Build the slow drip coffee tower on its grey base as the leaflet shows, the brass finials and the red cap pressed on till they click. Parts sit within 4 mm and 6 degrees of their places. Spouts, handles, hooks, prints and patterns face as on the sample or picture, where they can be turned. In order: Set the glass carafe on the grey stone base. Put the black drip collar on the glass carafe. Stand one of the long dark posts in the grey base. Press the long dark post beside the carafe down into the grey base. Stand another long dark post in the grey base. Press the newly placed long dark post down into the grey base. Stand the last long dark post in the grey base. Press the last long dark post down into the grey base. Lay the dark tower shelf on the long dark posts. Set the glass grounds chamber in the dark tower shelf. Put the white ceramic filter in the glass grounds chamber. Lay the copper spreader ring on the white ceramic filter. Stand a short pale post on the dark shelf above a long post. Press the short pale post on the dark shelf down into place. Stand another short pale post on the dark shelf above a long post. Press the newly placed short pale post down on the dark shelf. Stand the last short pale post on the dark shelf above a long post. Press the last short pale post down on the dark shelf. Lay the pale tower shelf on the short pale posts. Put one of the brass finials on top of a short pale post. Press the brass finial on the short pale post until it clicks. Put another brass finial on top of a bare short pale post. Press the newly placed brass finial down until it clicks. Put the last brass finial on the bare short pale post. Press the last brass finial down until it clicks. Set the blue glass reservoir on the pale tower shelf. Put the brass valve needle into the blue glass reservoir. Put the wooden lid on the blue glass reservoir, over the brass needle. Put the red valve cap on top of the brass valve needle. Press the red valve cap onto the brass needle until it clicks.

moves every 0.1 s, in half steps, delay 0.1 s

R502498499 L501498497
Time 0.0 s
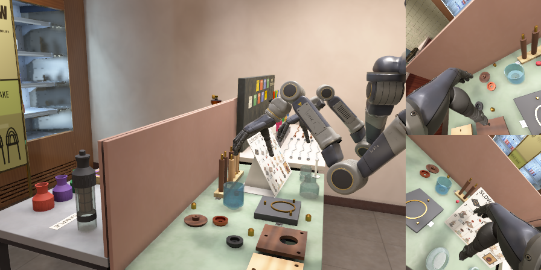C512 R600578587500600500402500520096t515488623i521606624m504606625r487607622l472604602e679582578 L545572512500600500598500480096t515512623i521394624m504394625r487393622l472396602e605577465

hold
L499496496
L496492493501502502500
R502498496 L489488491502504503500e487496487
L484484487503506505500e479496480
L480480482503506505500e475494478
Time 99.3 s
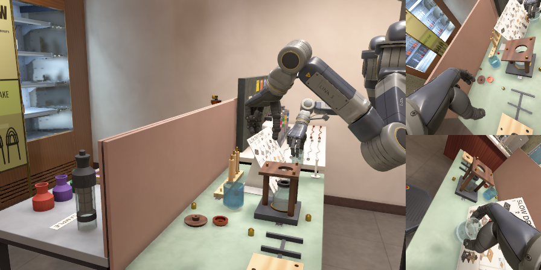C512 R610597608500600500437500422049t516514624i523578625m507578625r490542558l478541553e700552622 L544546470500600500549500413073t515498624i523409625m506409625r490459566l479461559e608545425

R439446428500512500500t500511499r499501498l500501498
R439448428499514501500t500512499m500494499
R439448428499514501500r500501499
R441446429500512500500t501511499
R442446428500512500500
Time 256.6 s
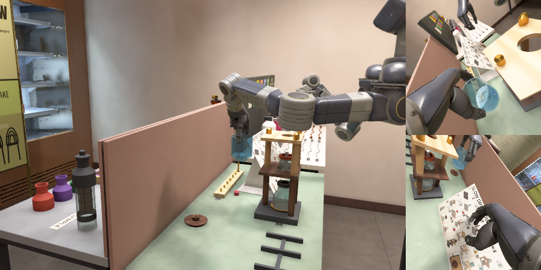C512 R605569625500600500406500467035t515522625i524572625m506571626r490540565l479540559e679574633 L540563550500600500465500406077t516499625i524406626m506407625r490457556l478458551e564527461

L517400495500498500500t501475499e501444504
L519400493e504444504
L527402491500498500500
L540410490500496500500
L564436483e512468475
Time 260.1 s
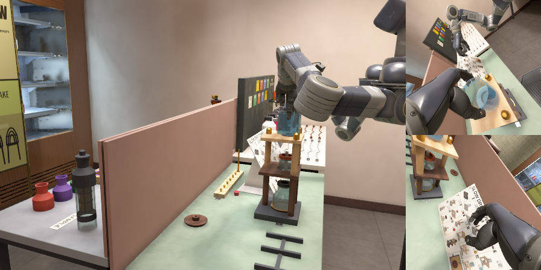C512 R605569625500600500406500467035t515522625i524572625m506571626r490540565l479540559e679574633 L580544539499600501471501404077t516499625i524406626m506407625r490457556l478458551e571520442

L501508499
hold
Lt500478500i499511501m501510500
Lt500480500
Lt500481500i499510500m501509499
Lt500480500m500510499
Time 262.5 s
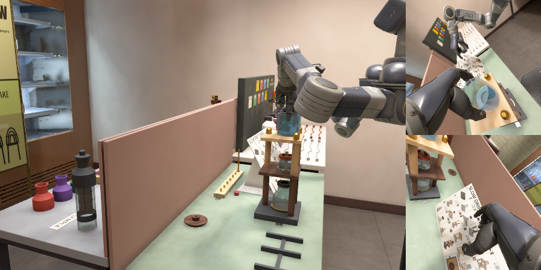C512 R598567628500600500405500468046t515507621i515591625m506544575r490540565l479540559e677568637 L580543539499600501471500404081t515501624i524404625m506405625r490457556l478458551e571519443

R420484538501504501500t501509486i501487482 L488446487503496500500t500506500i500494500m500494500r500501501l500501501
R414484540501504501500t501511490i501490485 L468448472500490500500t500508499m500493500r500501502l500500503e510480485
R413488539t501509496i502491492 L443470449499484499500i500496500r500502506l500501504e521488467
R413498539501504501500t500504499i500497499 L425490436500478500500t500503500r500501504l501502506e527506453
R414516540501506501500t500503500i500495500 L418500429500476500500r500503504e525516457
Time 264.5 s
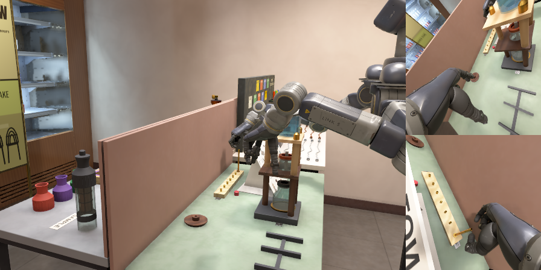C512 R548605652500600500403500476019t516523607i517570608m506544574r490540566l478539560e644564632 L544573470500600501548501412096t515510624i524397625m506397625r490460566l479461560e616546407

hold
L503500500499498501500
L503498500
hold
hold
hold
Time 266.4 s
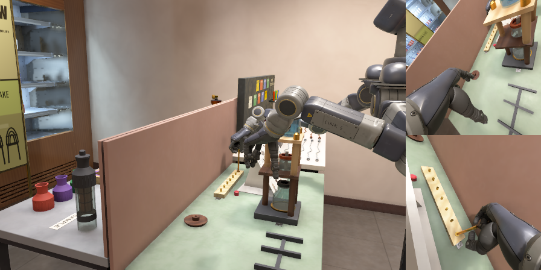C512 R548613653500600500403500476009t517529607i518563608m506544574r490540566l478539560e643566630 L544574470500600500549500413096t515510624i524397625m506397625r490460566l479461560e617546407

Rt501502498i501496498m500500499r500500499l500500499
Rt500502500i500499500m500500501r499500500l501500500
Rt500502499i500498499m500500499r500500499l500500499
Rt500504501i500496501m500500501r500500501l500500501
hold
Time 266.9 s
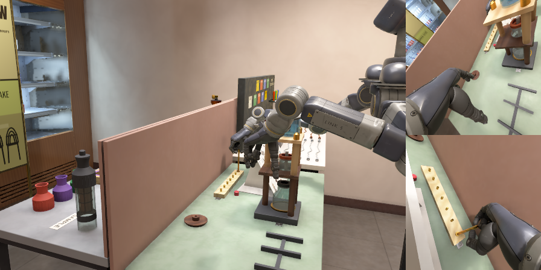C512 R548613653500600500403500476004t518533606i518560607m506544574r490540566l479539559e643566630 L544574470500600500549500413096t515510624i524397625m506397625r490460566l479461560e617546407

Rt500503501
Rt500503500i501495500
Ri501495500
Rt500499500i500499500
Rt500500498i500499498m500500499r500500499l501500499
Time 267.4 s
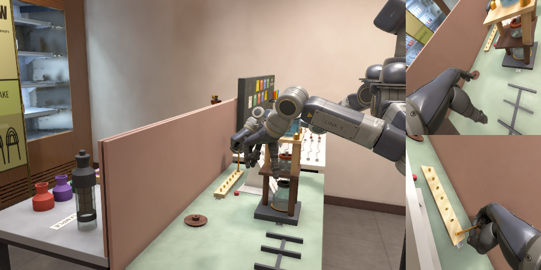C512 R548613653500600500403500476000t518535607i519555609m506543574r490540567l478539560e643566630 L544574470500600500549500413096t515510624i524397625m506397625r490460566l479461560e617546407

Rt500503497i500498497m500500497r500500497l501500497
hold
Rt500504498i500497499m500500497r500500497
Rm500500497r500500497l500500497
Rt501503499m500500497r500500497
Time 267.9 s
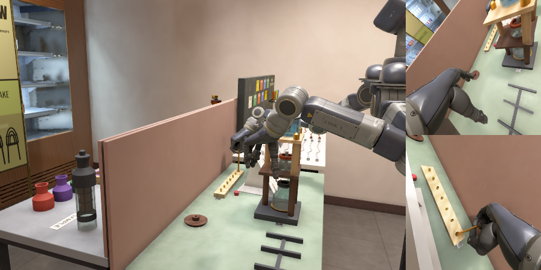C512 R548613653500600500403500476000t517536606i519555607m506544571r490540563l479539557e643566630 L544574470500600500549500413096t515510624i524397625m506397625r490460566l479461560e617546407

Rm500500497r500500497 L503498500
R501488499i501496499m500500497r500500497l500501498e497486500 L503488500e496486501
R501472499e497468500 L503472500e496470501
R501456501t500504498m500500497r500501498l500501498e497456500 L503458500e496458501
R503452500e497456500 L503454500e496456501
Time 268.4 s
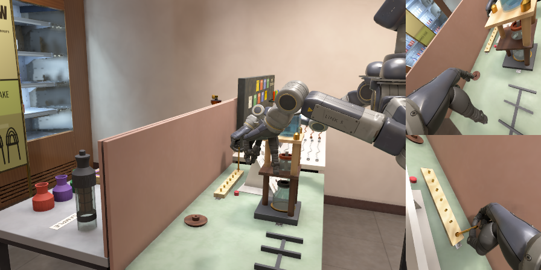C512 R548608653500600500403500476000t518536606i519554608m506544566r490540559l479540553e643560630 L544568470500600500549500413096t515510624i524397625m506397625r490460566l479461560e617540407

R503456500e497458500 L503456500e496458501
R503466500i500496498m500501499r499501499l500501499e496462498 L501466499e497464503
R503482500e496478498 L501484499
R501496499
hold
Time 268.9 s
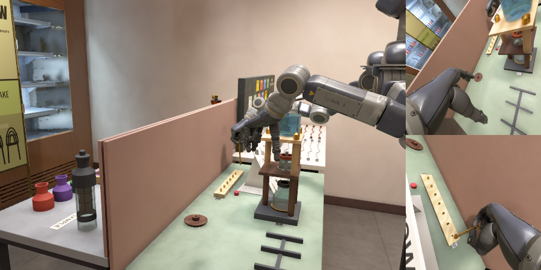C512 R548601653500600500403500476000t518536606i519554608m506545564r490542557l478542552e643553630 L544561470500600500549500413096t515510624i524397625m506397625r490460566l479461560e617533407

hold
hold
R503486492
R503472483
R502458473 L503498500
R501444463
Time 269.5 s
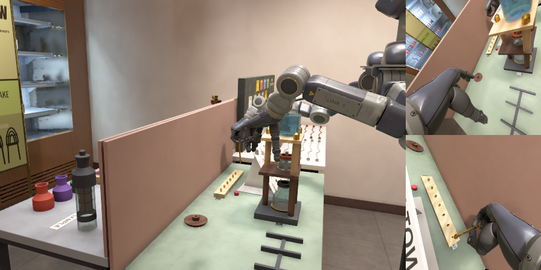C512 R548597650500600500403500476000t518536606i519554608m506545564r490542557l478542552e644553631 L544561470500600500549500413096t515510624i524397625m506397625r490460566l479461560e617533407

R502428453500498500500
R503418448
R501412443e494476511
R500412442499498499500e488468511
R501412443e483468508
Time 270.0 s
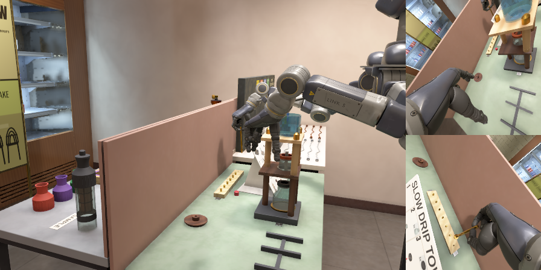C512 R548575636500600501403500475000t518536606i519554608m506545564r490542557l478542552e644549633 L544561470500600500549500413096t515510624i524397625m506397625r490460566l479461560e617533407

R501412443500498500500t501504499i501496497r500501500e479466507
R501412443500498500500
R503412442
R503412442497498500500
R501412443497496500500
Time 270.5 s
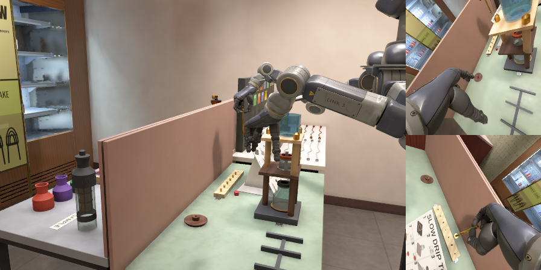C512 R547551620500600501403500474000t518536606i519554608m506545564r490542557l478542552e637539634 L544561470500600500549500413096t515510624i524397625m506397625r490460566l479461560e617533407

R501412443e466444496
R501412443500498500500
R501412443
R503414442500498500500
R509418437
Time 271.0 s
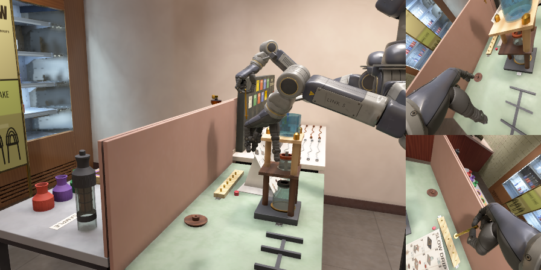C512 R547524602500600500404500471000t518536606i519554608m506545564r490542557l478542552e627523631 L544561470500600500549500413096t515510624i524397625m506397625r490460566l479461560e617533407

R516424432500498500500
R526436426e474456478
R534448420500498500500e482464481
R543464415e481472480
R550478413500498500500e482484478
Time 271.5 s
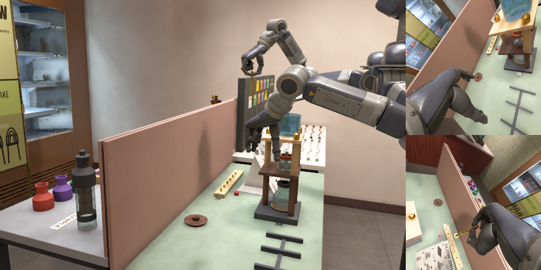C512 R553509583500600501405500470000t518536606i519554608m506545564r490542557l478542552e620511625 L544561470500600500549500413096t515510624i524397625m506397625r490460566l479461560e617533407

R554488412e490478487
R556496414499498499500e497472494
R558496416e502456496
R560502415499498499500e495462486
R559500414e481476471
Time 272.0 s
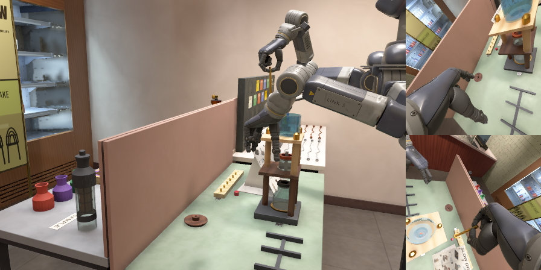C512 R568507558500600501405500469000t518536606i519554608m506545564r490542557l478542552e619502622 L544561470500600500549500413096t515510624i524397625m506397625r490460566l479461560e617533407

R556502416500498500500e475480463
R544516433500498500500
R535534453
R520550478
R507556496
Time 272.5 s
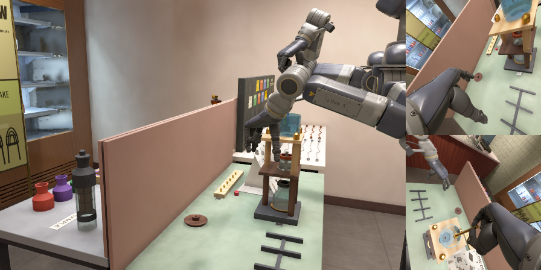C512 R580513539500600501405500468000t518536606i519554608m506545564r490542557l478542552e614502616 L544561470500600500549500413096t515510624i524397625m506397625r490460566l479461560e617533407

R503558503
R503556503e505534514
R503552500e507532516
R504548502e507530513
R504536502500498500500
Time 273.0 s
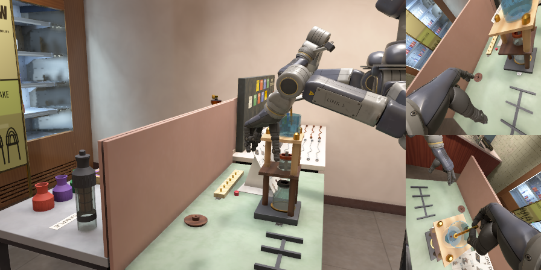C512 R580530539500600500405500467000t518536606i519554608m506545564r490542557l478542552e615512619 L544561470500600500549500413096t515510624i524397625m506397625r490460566l479461560e617534407

R501522501
R503510503
hold
hold
hold
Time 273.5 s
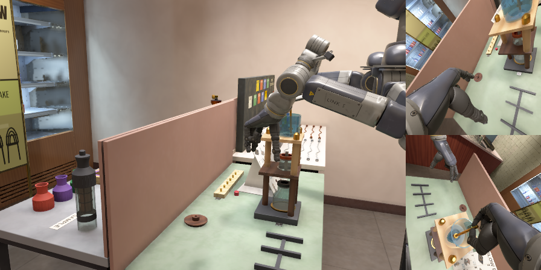C512 R580533539500600500406500467000t518536606i519554608m506545564r490542557l478542552e616514620 L544561470500600500549500413096t515510624i524397625m506397625r490460566l479461560e617533407

R503498500
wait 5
R503498503
hold
hold
hold
R504502502500500503500
R504504502500500506500
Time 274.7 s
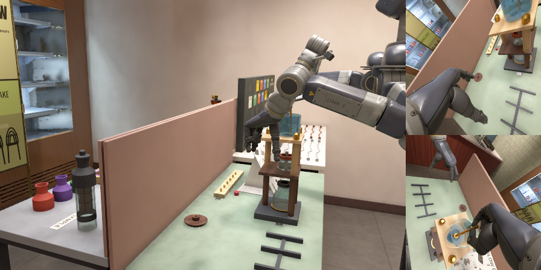C512 R580534540499600500406499467000t518536606i519554608m506545564r490542557l478542552e616514620 L544561470500600500549500413096t515510624i524397625m506397625r490460566l479461560e617534407

R503504503498500507500
R503506503498500507500
R503506503500500506500
R504504502500500506500
R503504503
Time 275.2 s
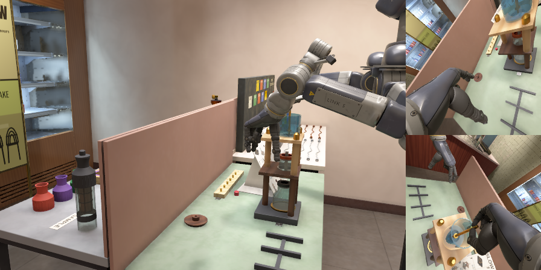C512 R580535540493600500406494467000t518536606i519554608m506545564r490542557l478542552e617516621 L544561470500600500549500413096t515510624i524397625m506397625r490460566l479461560e617533407

R503502503500500503500
hold
hold
hold
hold
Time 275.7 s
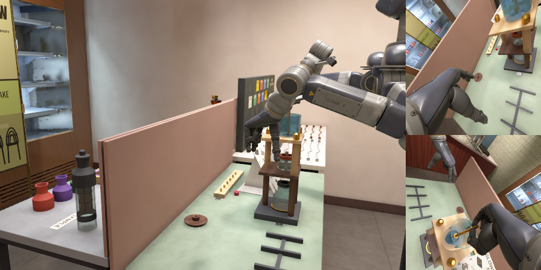C512 R579536540492600500406493467000t518536606i519554608m506545564r490542557l478542552e617517622 L544561470500600500549500413096t515510624i524397625m506397625r490460566l479461560e617534407

hold
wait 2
R503502500
R503504500
R503506500
R503506500
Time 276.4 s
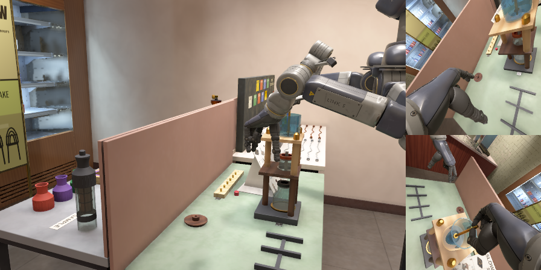C512 R579537540492600500406493467000t518536606i519554608m506545564r490542557l478542552e617517622 L544561470500600500549500413096t515510624i524397625m506397625r490460566l479461560e617534407

R501506501
R503508503
R504510502
R503510500
R503512500
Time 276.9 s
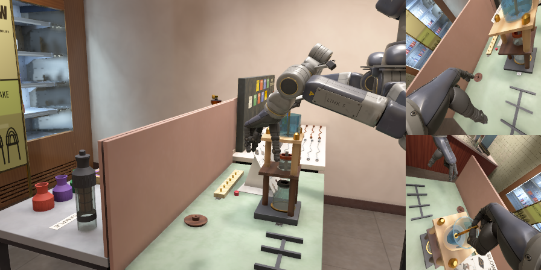C512 R579539540492600500406493467000t518536606i519554608m506545564r490542557l478542552e617519622 L544561470500600500549500413096t515510624i524397625m506397625r490460566l479461560e617534407

R504512502
R504508502
hold
hold
Rt500502500i500498499 L494508508500498500500t500489501i500507500m500508500
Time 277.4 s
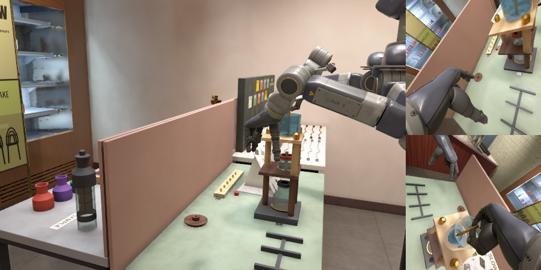C512 R579541540492600500406493467000t518536606i519554608m506545564r490542557l478542552e618520622 L544561470500600500549500413096t515510624i524397625m506397625r490460566l479461560e617533407

R501494501t500500501i500499500 L487520518500496500500t500486501i500511500m500512500
R501482501t500498500i500502500 L475534529500492500500t500487500i500511500m500512500
R503466503t500497500i500503500e497474497 L467546537500490500500t500490500i500510500m500512500
R505452509t500496499i500504499 L458558546500488500500t500489500i500512500m500512500
R509448521t500493501i499509500m500499502r500500502l500500501 L454564550499484501500t500494500i500510500m500505500e455520529
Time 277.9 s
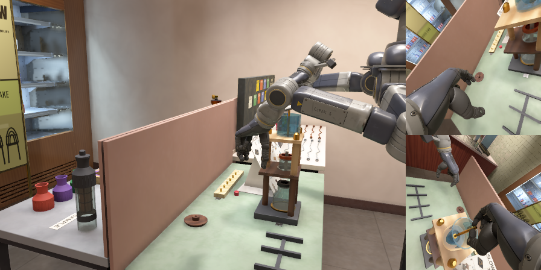C512 R579534541492600500406493467003t518533607i519557608m506545564r490542557l478542552e617516622 L536572478501600500555500417062t515492625i524414626m506415625r490460566l479461560e609538411

R519476554t500496500m500499505r500500503l500498504 L454566553499484501500t500496500i500504500m500505500e453518531
R528510584500500497500i499506500m500499507r500498506l500499503 L452566554500486503500t500498500i500501500m500502500e454524536
R532528597m500500506l501498505 L451566555500484503500t500488499i500505500m500507499r500499498l500499498e454528541
R532534600500500497500m500500505r500500502l501499504 L452566554501484501500t500499500i500502500m500501500r499500500l500499500e454526544
R532536597r500500502l501499503 L452568551501484501500t500489498i499507499m500506499r500500499l500500498e455526548
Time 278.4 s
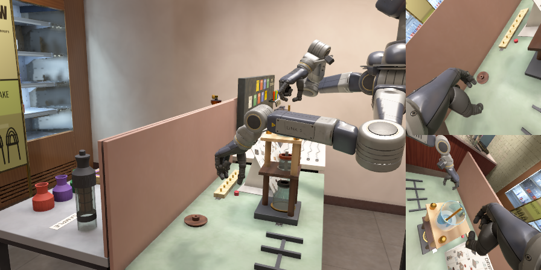C512 R586537562494600500406494467011t518529607i518565608m506544572r490541563l479539558e635524637 L522592493501600500567500426044t515482624i524422626m506422625r490460565l479461559e596544421

R530536593500500497500r500500502l500500502 L451566550500484503500t500505500i500498500m500498501r500500501l500500501e455526554
R530536593 L451566550500484503500m500498500r500500501e455522557
R530536595502500496500 L449568551501484501500l500500501
R530536595r500499501 L449566551500484500500
R530536595 L449566551499484501500
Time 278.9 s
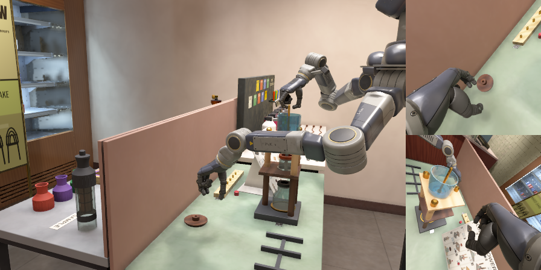C512 R594547589496600500406496467011t518529607i518565608m506543574r490541565l478539559e664542643 L507611507501600500577499437051t515486624i524420626m506420625r490460566l479461560e584550438

R530536595500500497500e591544488 L452564548500486503500
R530536595502500496500 L457560544500486503500
R529534591 L464550535500488503500
R528532584500500497500 L475542523501492501500
R524528571 L487532512
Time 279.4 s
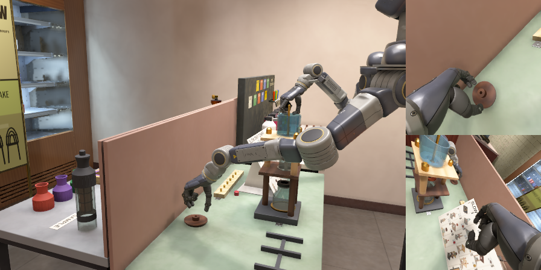C512 R602557615499600499406498467011t518529607i518565608m506543574r490540566l478539559e686553638 L496627518501600500584499445051t515486624i524420626m506420625r490460566l479461560e577554457

R519522557503500497500e530506491 L496522504
R513514540 L499510499
R509508524
R507504510 L503498497500498500500
hold
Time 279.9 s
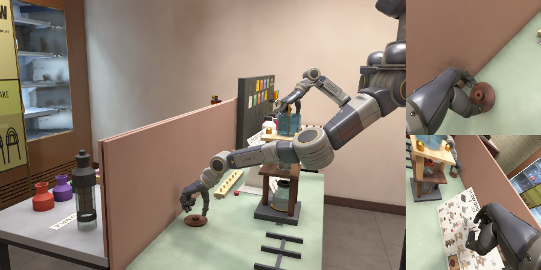C512 R605561625500600500406500467011t518529607i518565608m506543574r490540566l478539559e691555636 L496630519500600500584500446051t515486624i524420626m506420625r490460566l479461560e577555459

R501498499 L501498499
hold
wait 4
R500498494
hold
hold
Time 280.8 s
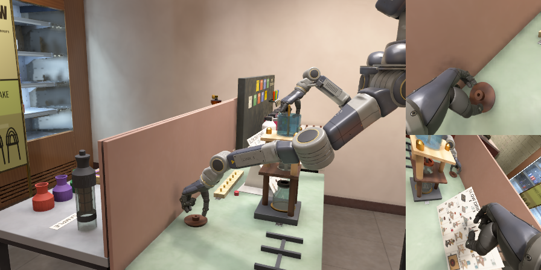C512 R605561625500600500406500467011t518529607i518565608m506543574r490540566l478539559e690555636 L496630519500600500584500446051t515486624i524420626m506420625r490460566l479461560e577555459

hold
L501510501t500494500i500505500m500505500
L501522501
L503526500t500494500i500505500
L501520499t500496500i500505500m500505500
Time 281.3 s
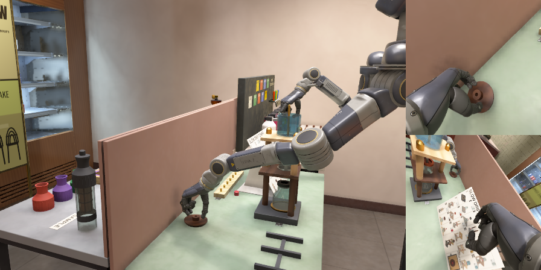C512 R605561625500600500406500467011t518529607i518565608m506543574r490540566l478539559e690555636 L496634519501600500584500447041t515481624i524425626m506424625r490460566l479461560e577556462

L501510499t500496500m500502500
Lt501485497i499509498m500507498r500500498l500500498
Lt502474492i499514496m500512496r500500497l501500497
Lt499502500i500499500m500501501r500500501l500500501
Lt499510502m500496502r500500502l500500502
